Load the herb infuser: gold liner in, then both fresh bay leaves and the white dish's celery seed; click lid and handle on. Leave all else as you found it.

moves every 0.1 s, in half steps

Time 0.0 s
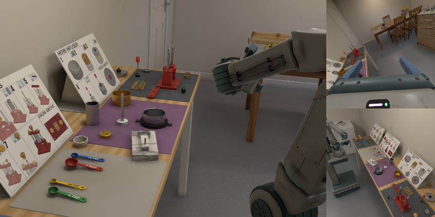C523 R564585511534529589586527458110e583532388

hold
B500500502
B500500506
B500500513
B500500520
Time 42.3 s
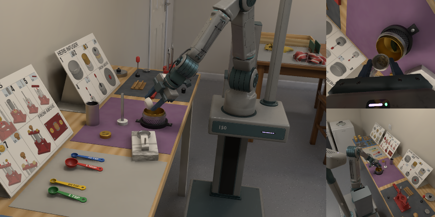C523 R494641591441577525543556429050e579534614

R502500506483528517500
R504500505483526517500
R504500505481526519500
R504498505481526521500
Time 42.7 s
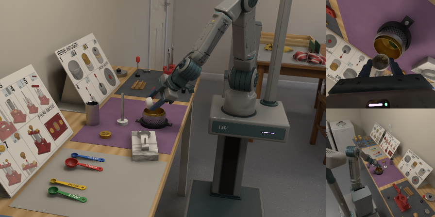C523 R495641592437573528521550416050e580535612

R504498505482524523500
R505498504482524523500
R504498502483522525500
R506498501486522525500
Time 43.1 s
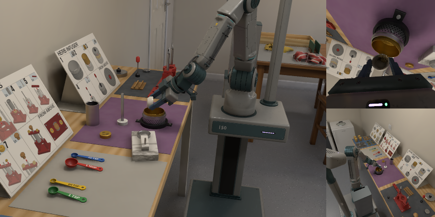C523 R496641592430565530499541409050e582535609

R507500502489518528500
R507500502489516533500e500512470
R507500502491514534500
R507500500493512535500
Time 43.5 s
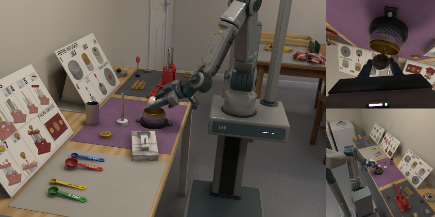C523 R497641593422552534480531407050e582538603

R508500497498510534500
R506500498499508528500
R504500499500504520500
R503498500500502513500
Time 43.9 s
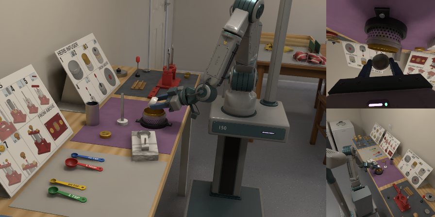C523 R498641593415536538469525408050e582542594

hold
hold
hold
hold
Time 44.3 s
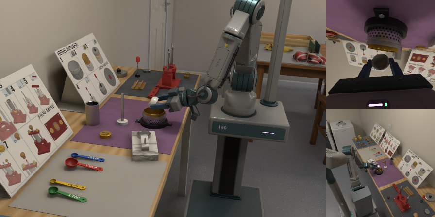C523 R498641593414534538468524408050e582543593

hold
hold
hold
hold
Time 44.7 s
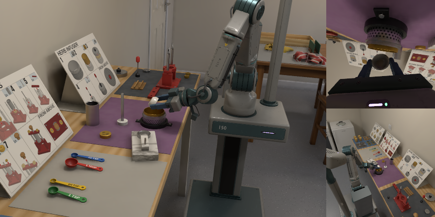C523 R498641593414534538468524408050e582543593

hold
hold
hold
hold
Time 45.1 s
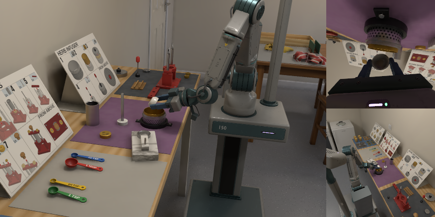C523 R498641593414534538468524408050e582543593

hold
hold
hold
hold
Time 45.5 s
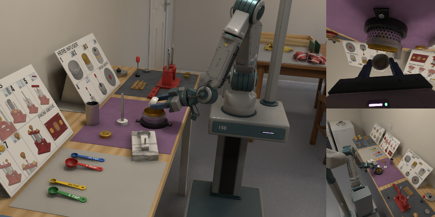C523 R498641593414534538468524408050e582543593

hold
hold
hold
hold
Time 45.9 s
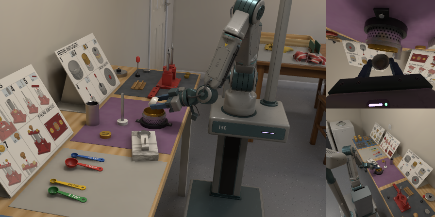C523 R498641593414534538468524408050e582543593

hold
hold
hold
hold
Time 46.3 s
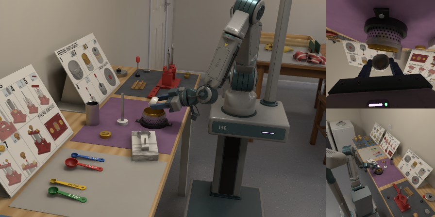C523 R498641593414534538468524408050e582543593

hold
hold
hold
hold
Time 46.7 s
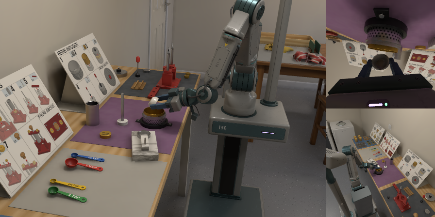C523 R498641593414534538468524408050e582543593

hold
hold
hold
R500496500504496492500
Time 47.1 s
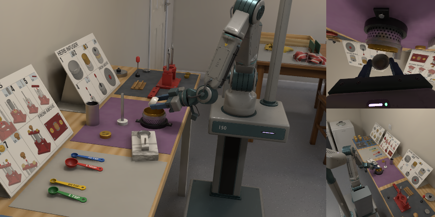C523 R498641593414534538468524408050e582543593

R500492500509492486500
R500484500515486474500
R502478499523482463500
R501472494529476456500
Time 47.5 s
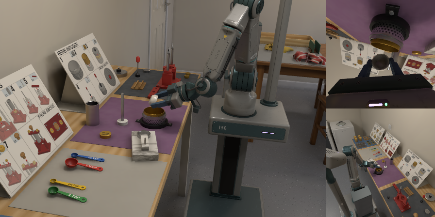C523 R499638592418544535482538409050e584538602

R499472486536470451500
R489482461542460456500
R480490435548452464500
R473498420550446470500
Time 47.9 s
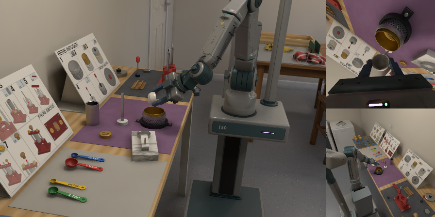C523 R497634585425559530519563424050e584535610

R470500415550442473500
R463500420549442476500
R456502423552442479500
R449500428554442482500
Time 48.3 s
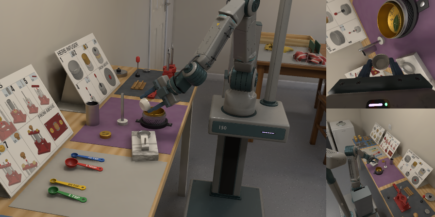C523 R489634569426563521555576465050e579538603

R444500434554442485500
R439498441553442488500
R434500444554440490500
R429500448554440492500
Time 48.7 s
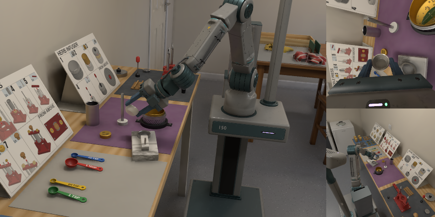C523 R477634556425564515566573519050e572543596

R428504449554440492500
R424510454554440495500
R420520459555440497500
R416530467554440500500
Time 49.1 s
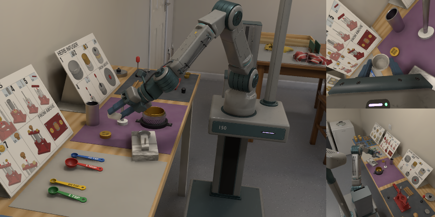C523 R462637546423563507550553569050e561550592

R414538474554440500500
R413546483553438501500
R412552488551440502500
R420552489547446503500
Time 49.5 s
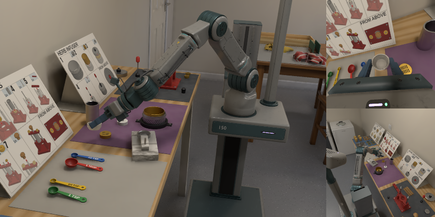C523 R444646542422563497514521597050e548560589

R431550491541454502500
R454550494528468501500
R476554498514482502500
R493544498
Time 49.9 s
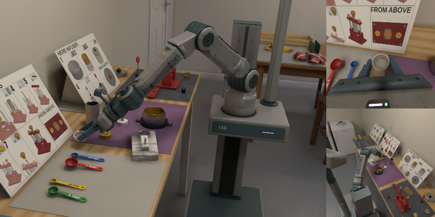C523 R434657541423563492490501600050e539570588

R500528497503498500519e492514493
R501512502
R500504503500500500500
hold
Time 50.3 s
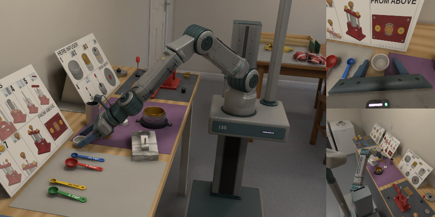C523 R434660541423563492489500599069e538572587

hold
hold
hold
hold
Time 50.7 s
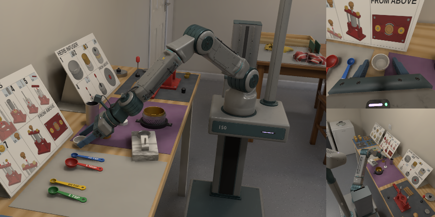C523 R434660541423563491489500599069e538572587

hold
hold
R500482500
R500460503500500500496
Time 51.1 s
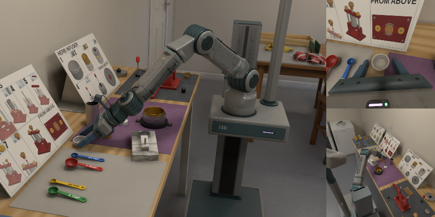C523 R434660541423563492489500599069e538571587

R495428514499504498500
R491406529499508498491
R484394552499514498500
R482396573499518498496
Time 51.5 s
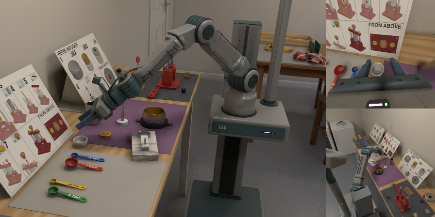C523 R432642546423563495494500600056e539563596

R487414600498522497500
R495436618498524497500
R506458630499524496500
R513474635499524496500
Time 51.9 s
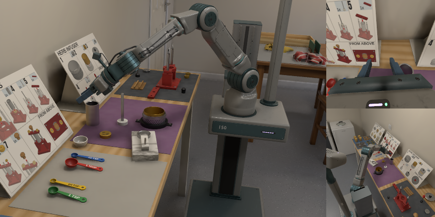C523 R430628569424565507510502599052e543553607

R518486639498524497500
R521492639499522498497
R523496635500522497500
R522500638499522496500e520474547
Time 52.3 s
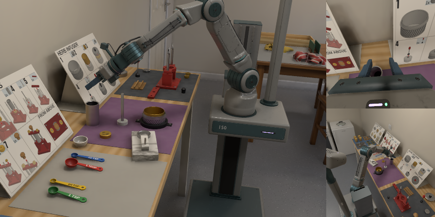C523 R434626597427566518525502597049e549545616

R522502638498522497500e520478547
R525502638498522497500e519480543
R526500635500522497500e519484539
R524500637500522497500
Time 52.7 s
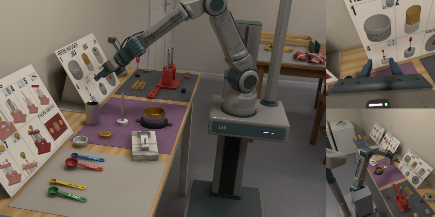C523 R439626624432568528540503592049e553541625

R524502637499522496500
R524500637498522497500
R526500635498522497500
R526500635499522498500
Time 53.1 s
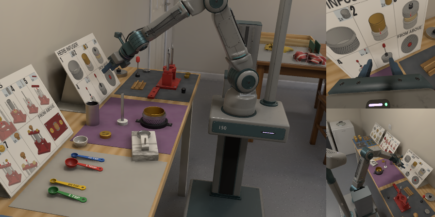C523 R444626652438570537554503584049e555539632

R526500635500522497500
R526502635500522497500
R522504638498522497500
R519508637498522497500
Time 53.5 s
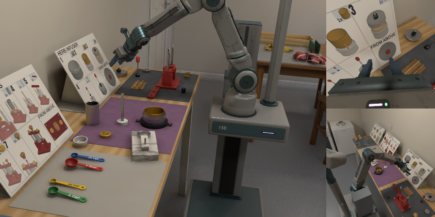C523 R449626680446571545566502575049e555539640

R514514636499522496500
R510518634500522497500
R507524634499522498500
R502528633499522498500
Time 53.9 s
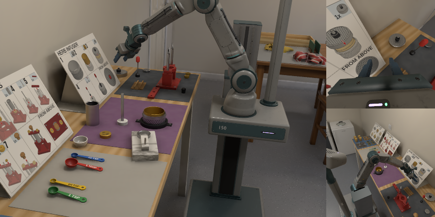C523 R451630708455573552577502564049e548543649

R496536630499522498500
R491542626500522497500
R488542616500520497500
R487540600500518497500
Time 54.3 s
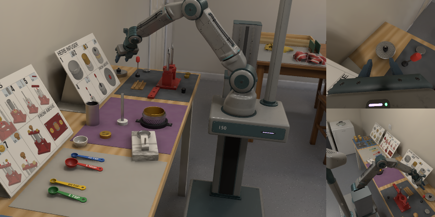C523 R449638734465574558586500551049e538553661

R489530573500512500500
R492520546500508500500
R497508522
R498504507
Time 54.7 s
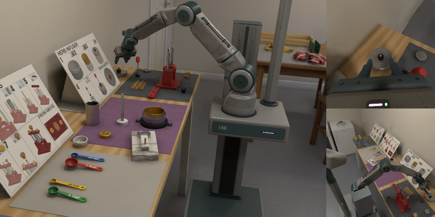C523 R448643745470575559589500545049e533560668

hold
hold
R496510505
R492522513500500500494
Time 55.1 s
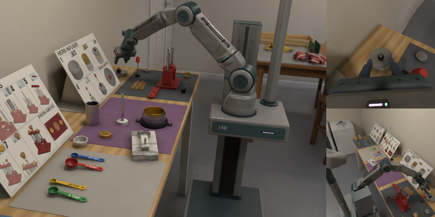C523 R447644745470574560589500546049e532561668

R488538524
R484546529
R484546529
R486540525
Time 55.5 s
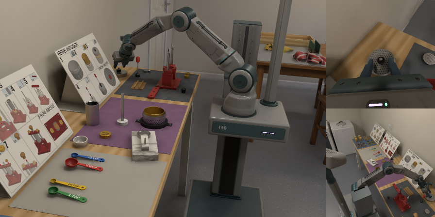C523 R444652750470575559589500545043e528568673

R490528520
R494520515
R496510508
hold
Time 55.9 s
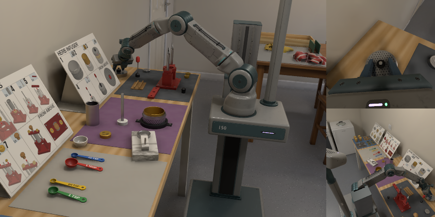C523 R443657754470575559589500545043e526572675

hold
R502500499500500500460
R500500500500500500460
R500500500500500500475
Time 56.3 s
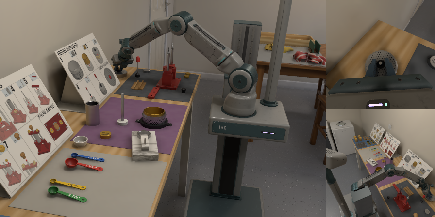C523 R443657754470574559589500545025e526572675

R500500500
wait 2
R500480500
R502458496
R510428480500498500500
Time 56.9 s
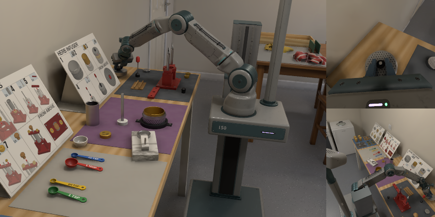C523 R443653754470574560589500545025e527571675

R522412459500496500500
R533408431500494500500
R545420409500492500500
R552440392500492500500
